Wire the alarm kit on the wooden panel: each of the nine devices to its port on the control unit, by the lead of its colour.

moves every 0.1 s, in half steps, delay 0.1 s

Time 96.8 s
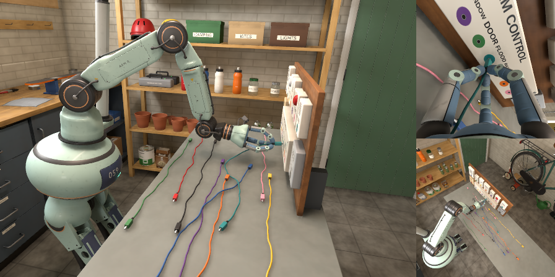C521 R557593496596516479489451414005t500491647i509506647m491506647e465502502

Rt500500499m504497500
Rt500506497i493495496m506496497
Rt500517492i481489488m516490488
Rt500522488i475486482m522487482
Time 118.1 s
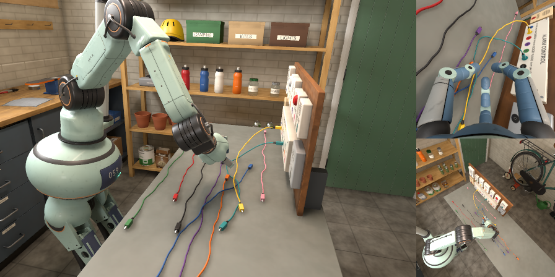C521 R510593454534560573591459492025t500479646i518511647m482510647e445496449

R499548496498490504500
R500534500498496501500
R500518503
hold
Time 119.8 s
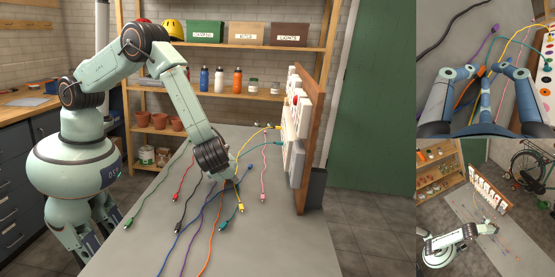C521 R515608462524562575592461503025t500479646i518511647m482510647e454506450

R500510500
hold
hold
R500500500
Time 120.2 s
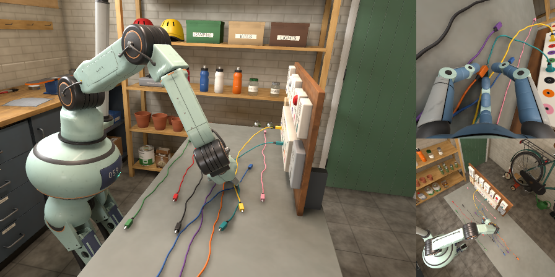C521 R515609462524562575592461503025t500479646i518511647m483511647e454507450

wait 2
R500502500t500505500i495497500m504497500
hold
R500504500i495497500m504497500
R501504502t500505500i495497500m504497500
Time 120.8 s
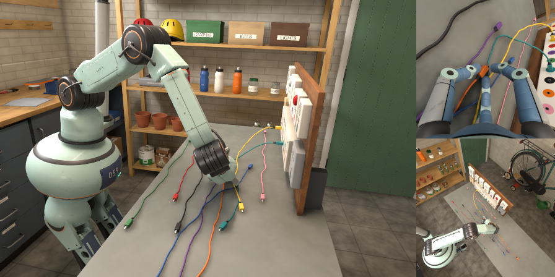C521 R515609462524562575592461503017t500483646i514509647m486509647e454507450

R501504502t500505500i495497500m504497500
R500504500t500502500i495497499m502498500
Rt500499500i495497500m499499500
Rt500498500i495497500
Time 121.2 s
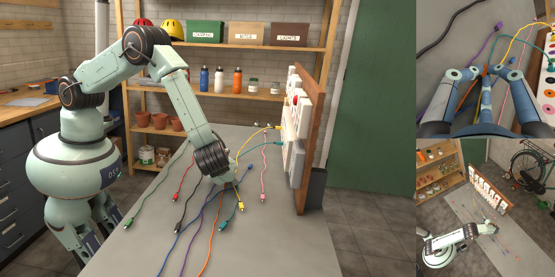C521 R515610462524562575592461503009t500487647i509506647m489509647e454507450

Ri495497500m499498499
Ri495497499
Ri494496499
Rt500503499i496497497m503496498
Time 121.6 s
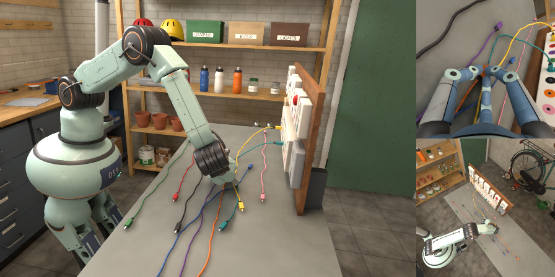C521 R516610462524561575592461503007t500486646i505503648m489509647e454507450

Rt500506497i492495494m508493496
hold
Rt500506497i491495494
Rt500507497i490494494m509493495
Ri489494493m510492494
Rt500508497i489493493
hold
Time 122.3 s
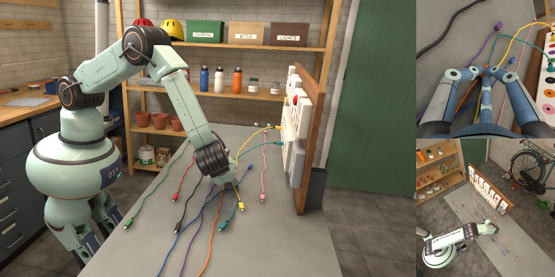C521 R515610462524561575592461503004t500487646i504502646m490508646e454508449

hold
R500488500
R501472502497502500500
R502456503497516500500
R502448506500530500500t500506497i494497496m507494496
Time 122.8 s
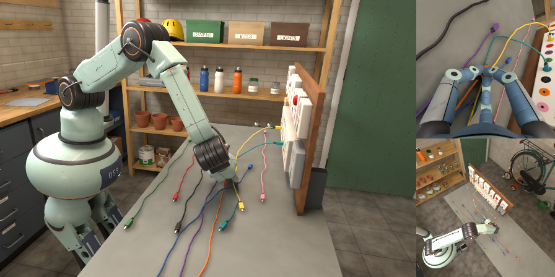C521 R516604462528562573592460499003t500487647i502501645m490508646e452502451

R507446510500540500500
R514450517500546500500
R518456522500546500500
R521462522500546500500
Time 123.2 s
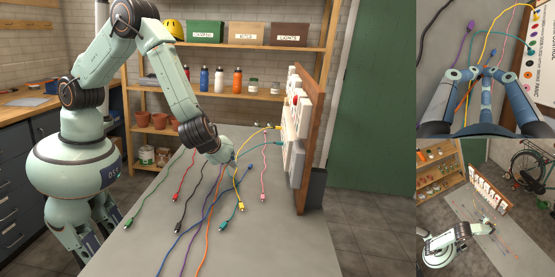C521 R519593465550562560586460469003t500487647i502501645m489508647e444487459

R523468523500546500500
R525470524500548500500
R524472527498546501500
R527474528498546501500
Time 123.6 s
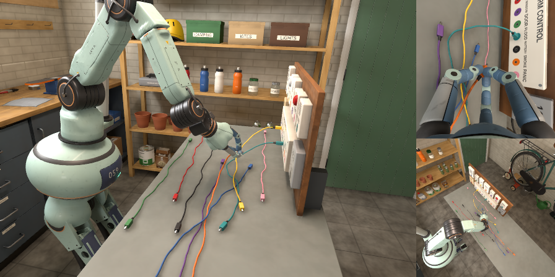C521 R525587470568562539570461441003t500487647i502501645m489508647e438478470

R528478526500544500500
R529480524500544500500m508494495
R529484521500540500500
R530488518499536498500
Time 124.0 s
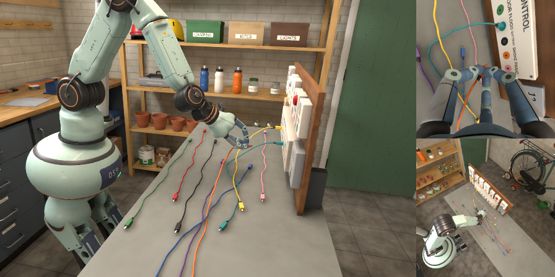C521 R531582474577562516548461422003t500487647i502501645m489508646e436473480

R529494514499532498500
R527496510500528500500t500507497i493496496m509493495
R527500508500526500500t500506497i494497497m508494496
R526504506500524500500
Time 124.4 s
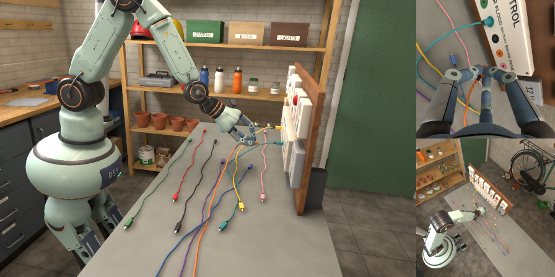C521 R537582476578562499530461413003t500487647i502501645m489508647e437473486

R527510503500524500500
R527512500500524500500i494497496
R529516496500524500500
R529522496499522498500
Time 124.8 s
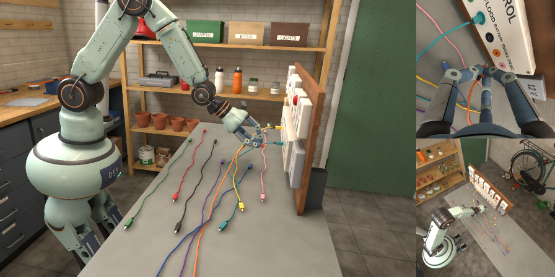C521 R544584477577562486515461409003t500487646i502501645m489508647e443477489

R525522494
R521518495500504500500
R511510495
hold
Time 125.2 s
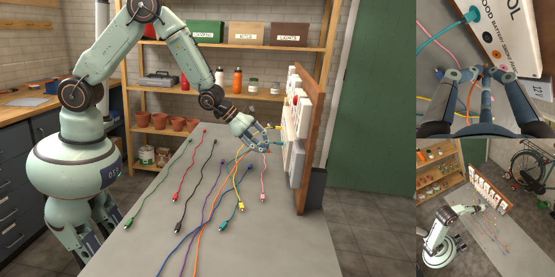C521 R548588476576562481510461408003t500487646i502501645m489508647e447481490

hold
hold
hold
R510500497498502497500
R519500496497504492500
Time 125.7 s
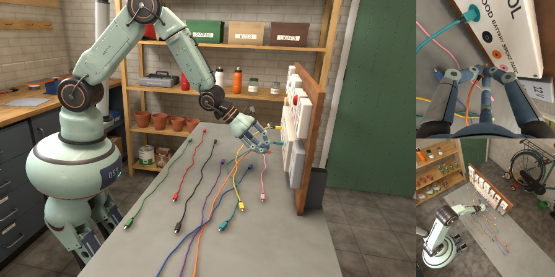C521 R549588475577561480509460409003t500487646i502501645m489508647e448481490

R525500494497506490500
R527500493498506487500
R524500495497504490500
R519500496498502494500
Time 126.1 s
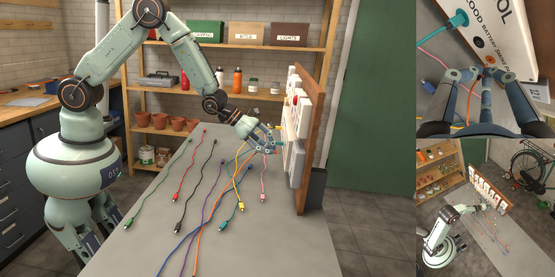C521 R554588474580555476502458409003t500487646i502501645m489508647e452485490

R515500497
R510500497
R508500497
R506500498
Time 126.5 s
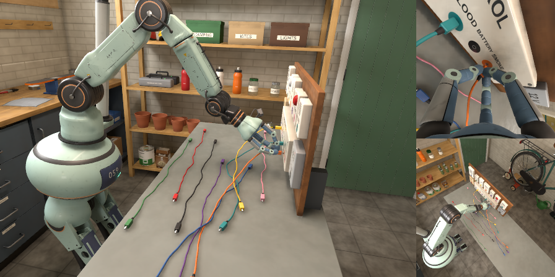C521 R557588473581554476501458409002t500487646i501500645m489508647e453486490

Rm509493495
Rt500507497i494497496m510492494
R504502499t500508497i493496496m511491493
Rt500508496i492496495
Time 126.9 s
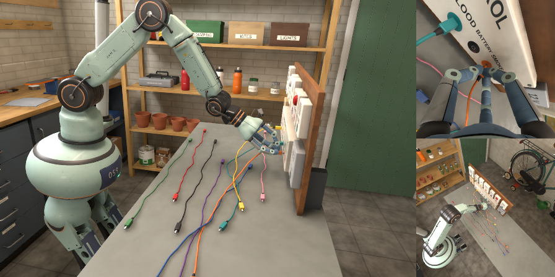C521 R557588473581554476501458409002t500487646i501500645m490508647e453486490

hold
hold
R506502498
R510504497
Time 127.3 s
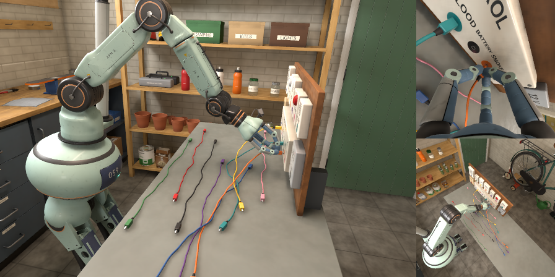C521 R557588473581554476501458409002t500487646i501500645m489507647e453486490

R512506496
R512506496i494497496
R510506497i494497496
Rt500507497m509494495
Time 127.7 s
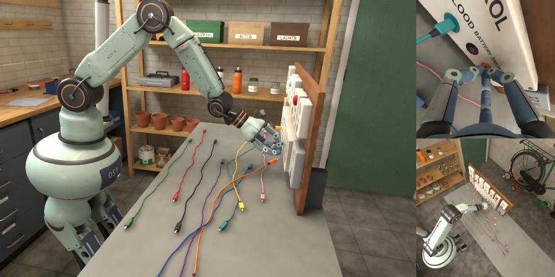C521 R559589473581554476501458409001t500488646i499498643m491506646e454488490

hold
Rt500503501i505504504m503497501
Rt500504501
Rt500505500m504496500
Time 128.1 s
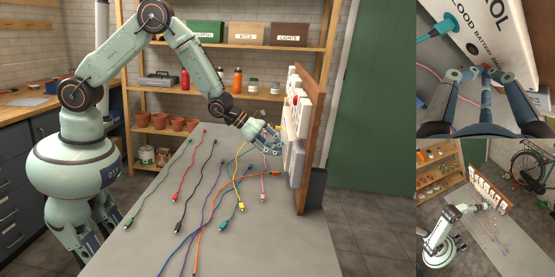C521 R559589473581554476501458409001t500488648i501500645m490507648e454488490

Rt500495499i514508502m494502499
Rt500491499i516509501m492504498
Rt500491499
hold
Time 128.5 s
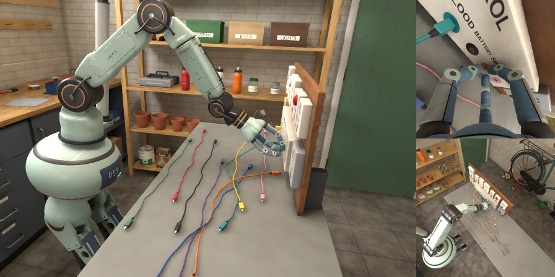C521 R559589473581554476501458409018t500481647i513508646m485509647e454488490

Ri506503501
Ri506503501
hold
Ri507503502
R500500500i507503503
R494496502i507504503
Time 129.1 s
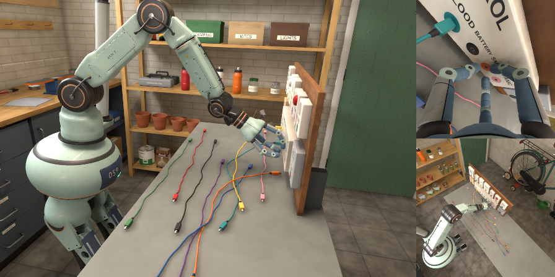C521 R559589473581554476501458409023t500480647i516509645m482510647e454488490

R490492503i507504503
R483484504
R479474505i501500500
R472464505i497498499
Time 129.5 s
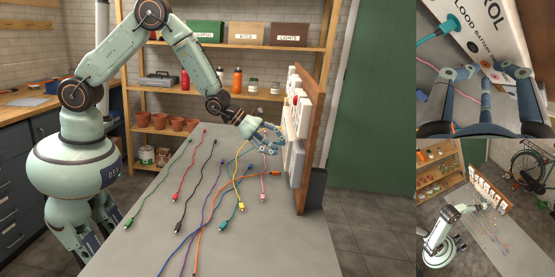C521 R555585474581554476501458409028t500480647i522513648m482510647e451484490

R464456508500498500500i496498499
R455450510500490503500
R456458507501482504500
R466492497501478504500
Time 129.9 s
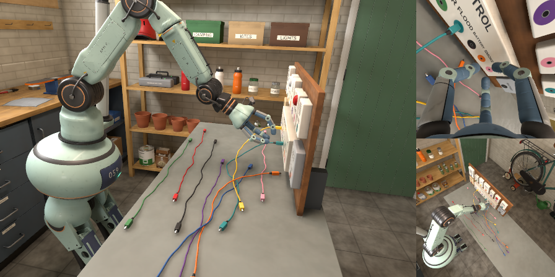C521 R546575476582555482508458410025t500480647i518511647m482510647e440475490

R480526489501476504500
R496544488502474506500
R504548488502472506500
R505556487500468507500
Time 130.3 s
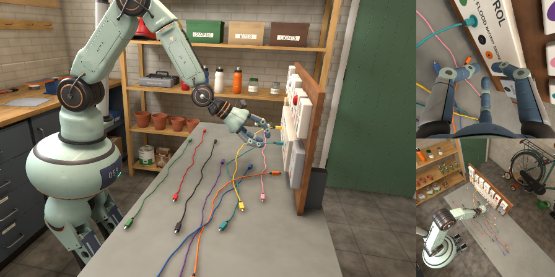C521 R545583473581558498527459413025t500480647i518511647m482510647e443478484

R505558489500468507500
R505556489501472504500
R504548492501478504500
R501540494
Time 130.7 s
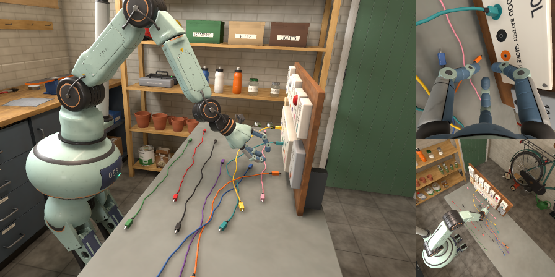C521 R546595471578561514546461420025t500480647i518511647m482510647e450486477

R499526498500496500500
R500512500
R500504500
hold
